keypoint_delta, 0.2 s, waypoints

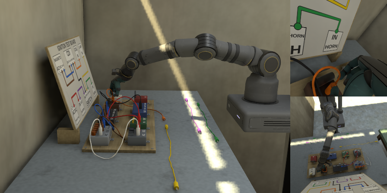R -145 394 1487, -21 97 -10, -45 0 90, 9, tips 14 25 91, 14 55 91, 5 36 62. Base. Camera 470, 0 26 97, 100 -1 0

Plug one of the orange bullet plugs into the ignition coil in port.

R499500499497501503501501495t500503500i500496500m500500500 B500500500
